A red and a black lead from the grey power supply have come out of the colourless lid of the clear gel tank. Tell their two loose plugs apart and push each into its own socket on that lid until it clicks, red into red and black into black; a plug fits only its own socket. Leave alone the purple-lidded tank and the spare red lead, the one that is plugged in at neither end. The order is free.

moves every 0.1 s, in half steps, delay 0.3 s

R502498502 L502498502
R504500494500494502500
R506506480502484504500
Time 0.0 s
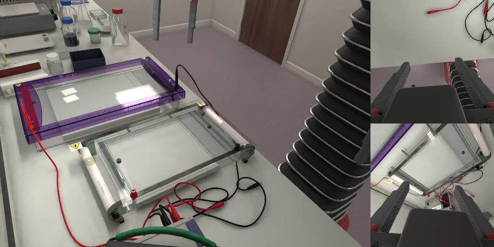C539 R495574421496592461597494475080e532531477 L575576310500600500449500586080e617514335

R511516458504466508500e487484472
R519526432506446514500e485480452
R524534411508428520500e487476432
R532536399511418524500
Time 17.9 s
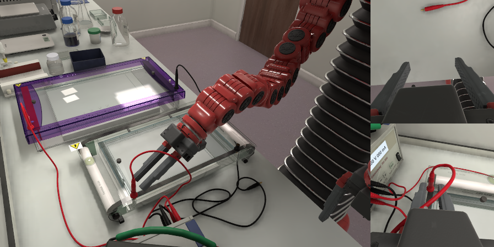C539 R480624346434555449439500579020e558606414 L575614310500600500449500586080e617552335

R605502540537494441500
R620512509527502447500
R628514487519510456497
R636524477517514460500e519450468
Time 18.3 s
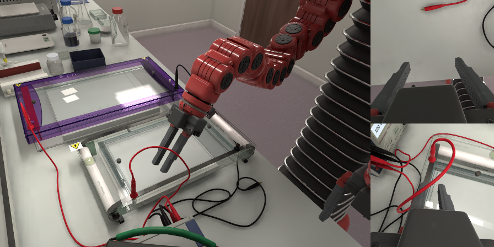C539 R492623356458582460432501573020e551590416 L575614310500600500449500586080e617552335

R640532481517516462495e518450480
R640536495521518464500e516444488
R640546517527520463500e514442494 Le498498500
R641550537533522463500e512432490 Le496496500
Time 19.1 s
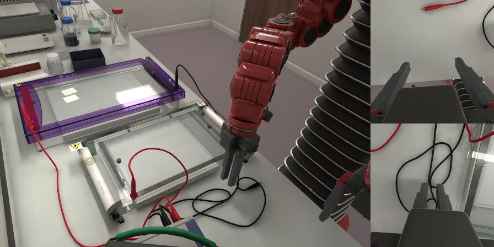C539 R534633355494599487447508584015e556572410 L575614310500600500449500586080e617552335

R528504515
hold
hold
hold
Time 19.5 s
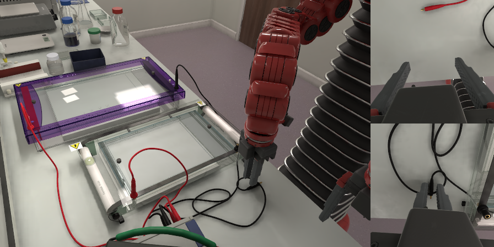C539 R547639361507600503455501589015e558566407 L575614310500600500449500586080e617552335

R502498504
hold
hold
R500500504
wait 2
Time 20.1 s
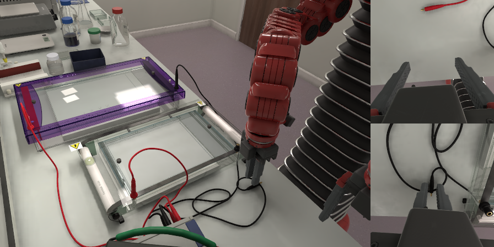C539 R548639362508600504455500589015e558565406 L575614310500600500449500586080e617552335

R502498504
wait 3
R498508500500496500500
R498520498500490502500
R500532498
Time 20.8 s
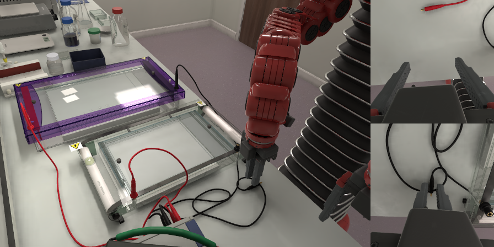C539 R548639362508600504455500589015e558566406 L575614310500600500449500586080e617552335

R504538502
R508536506
R512528508
R514518510
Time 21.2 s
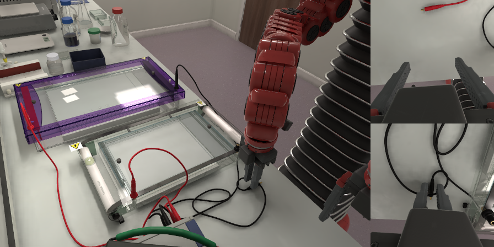C539 R548643361508600505452500587015e559567405 L575614310500600500449500586080e617552335

R512512510
hold
hold
hold
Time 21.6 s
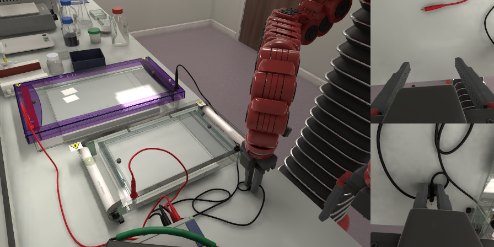C539 R550647362507600505451500587015e560569406 L575614310500600500449500586080e617552335

hold
R502500504500500498485
hold
hold
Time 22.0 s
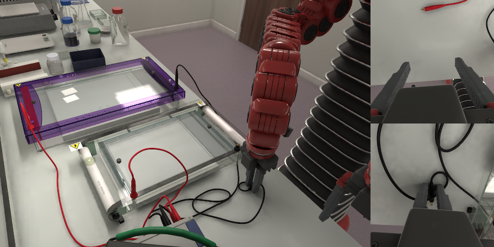C539 R550648362507600504451500587015e560570406 L575614310500600500449500586080e617552335

hold
hold
hold
hold
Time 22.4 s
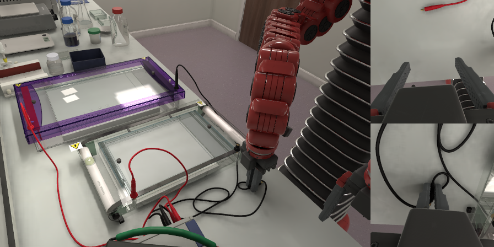C539 R550648363508600505451500587008e559570406 L575614310500600500449500586080e617552335

hold
hold
hold
hold
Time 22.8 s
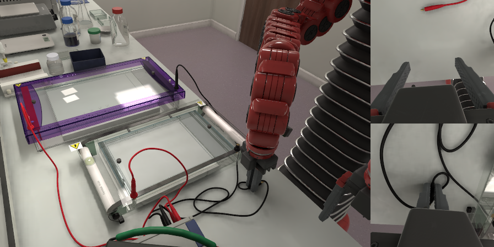C539 R550648363508600505451500587007e560570406 L575614310500600500449500586080e617552335

hold
R502490502
R502480502
R500468502
R500460504
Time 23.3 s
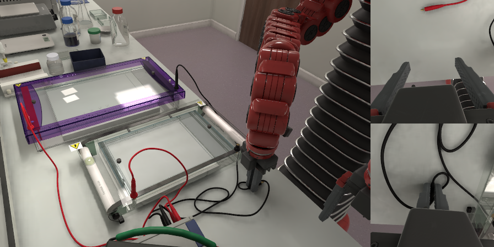C539 R550648363508600505451500587007e560570406 L575614310500600500449500586080e617552335

R502466504
hold
hold
hold
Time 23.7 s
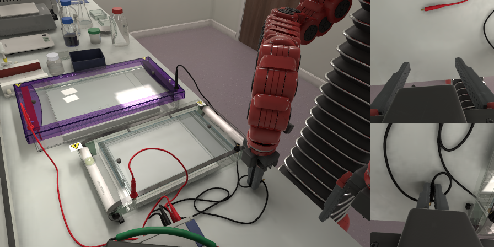C539 R550644362508600504451500587007e559568407 L575614310500600500449500586080e617552335

hold
hold
R494496502502504512500
R488494502507510524500e530492483
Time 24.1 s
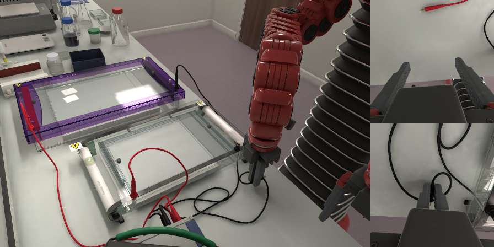C539 R550642362508600505451500587007e559567407 L575614310500600500449500586080e617552335

R480488502513518546500e561486471
R476480505517526562500e585498456
R472470507518532576500e603502454
R472458511514534582500e611502454
R474444519510536586500e613500460
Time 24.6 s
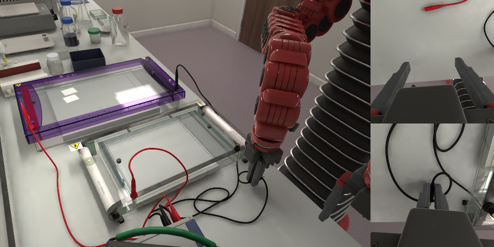C539 R549641362498600507455493589007e563566405 L575614310500600500449500586080e617552335

R477430526506536588500e609512468
R481418534502536590500e607514472
R485410540498534592500
R487406544494532592500e600504480
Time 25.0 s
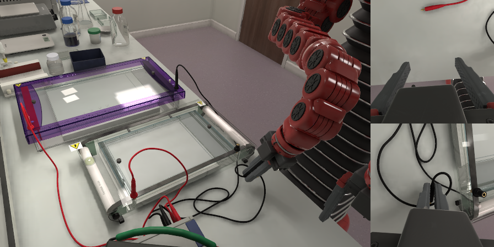C539 R544635364456588520483470594007e583566398 L575614310500600500449500586080e617552335

R491408548490528590500e594506482
R491418556488526588500e584514486
R493432560486522586500e576526488
R493454560486520576500e562532483
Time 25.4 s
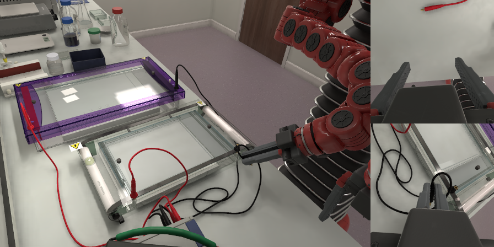C539 R542624368428563529511470595007e595567396 L575614310500600500449500586080e617552335

R497476554485514564500e550538483
R499494540489510544500e532532481
R501504526e518524484
hold
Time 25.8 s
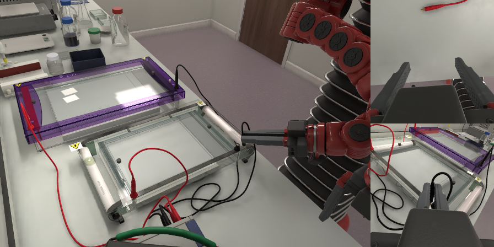C539 R540614376411528536534488593007e607570395 L575614310500600500449500586080e617552335

hold
hold
hold
hold
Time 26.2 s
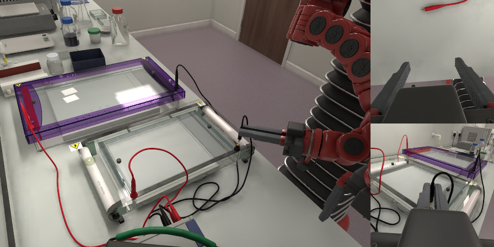C539 R540614381409513539539499592007e612574392 L575614310500600500449500586080e617552335

R502500504
R502506504
R502508506
R500508506
R500508504
R500510504
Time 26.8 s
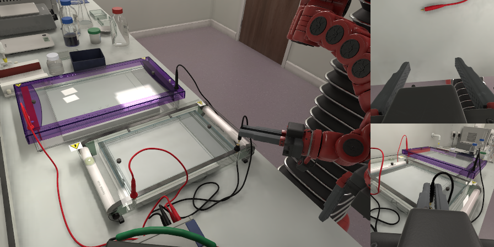C539 R540614381409513539539499592008e612574392 L575614310500600500449500586080e617552335

R500512504
R500512504
R500514504
R500516504
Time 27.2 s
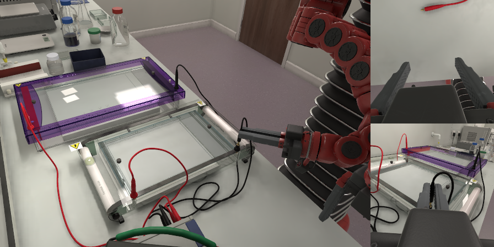C539 R540616381409513539539499592008e612576392 L575614310500600500449500586080e617552335

R500520504
R500522504
R500524504
R500528504
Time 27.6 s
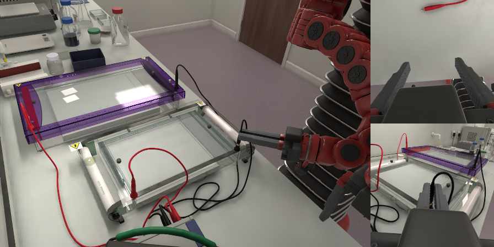C539 R540617381409512539539499592007e611577392 L575614310500600500449500586080e617552335

R500524504
R500498502500500500500
R500500504500500496500
hold
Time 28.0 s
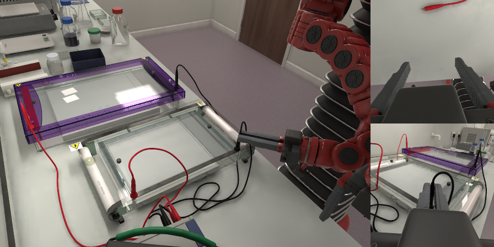C539 R540619381408510539539500592007e611580392 L575614310500600500449500586080e617552335

hold
hold
hold
R500498504500500500500
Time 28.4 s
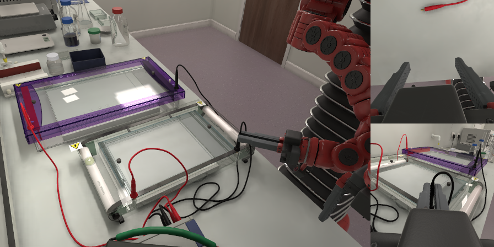C539 R540619381408510539539500592007e611580392 L575614310500600500449500586080e617552335

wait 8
R500498504500500500513
hold
hold
hold
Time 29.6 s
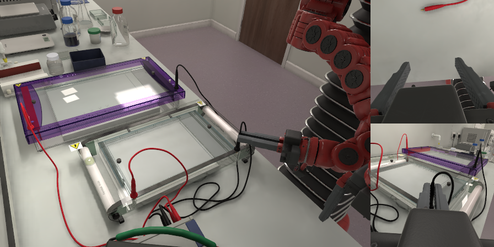C539 R540619381408511539539499592007e611580392 L575614310500600500449500586080e617552335

R506496502
R512496498500500496500e508494490
R524496493e520488488
R540492485498500496500e530490483
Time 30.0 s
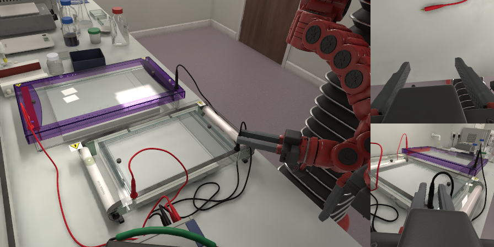C539 R539619381408510539539499592020e611580392 L575614310500600500449500586080e617552335

R549488475498496498504e538494485
R551484461498488498500e538496495
R547480445500476500512e544492503
R537478429500464500500 L500498504
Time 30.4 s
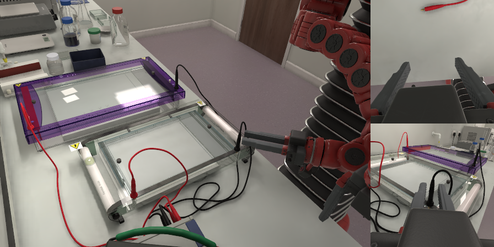C539 R543619380409512538539499592020e613578391 L575614310500600500449500586080e617552335

R528478427500460500503
R519482440500464500500
R513486456500474500500
hold
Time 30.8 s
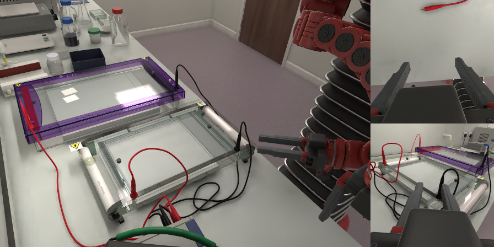C539 R550616370404513526526499596035e620576391 L575614310500600500449500586080e617552335

R504494490498492500500
hold
hold
hold
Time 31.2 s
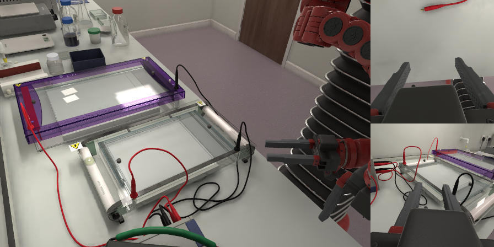C539 R552614363402513513513499599035e625574393 L575614310500600500449500586080e617552335

hold
hold
hold
hold
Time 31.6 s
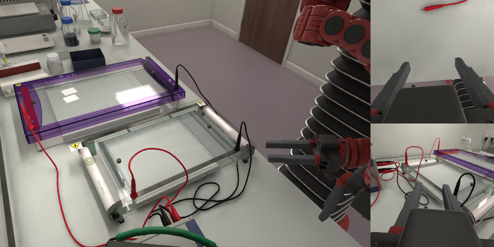C539 R552614363402513512512500599035e625574393 L575614310500600500449500586080e617552335

hold
hold
hold
hold
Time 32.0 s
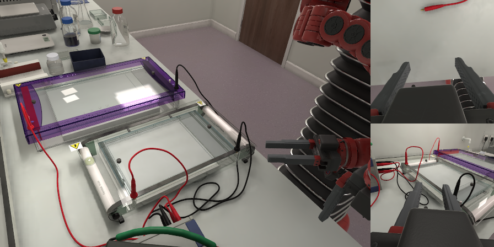C539 R552614363402513512512500599035e625574393 L575614310500600500449500586080e617552335

hold
hold
hold
hold
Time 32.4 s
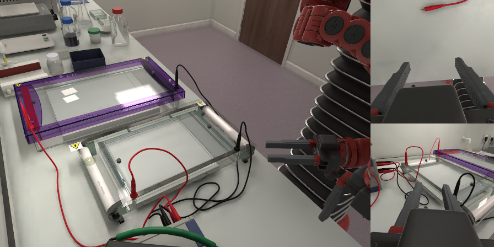C539 R552614363402513512512500599035e625574393 L575614310500600500449500586080e617552335

done
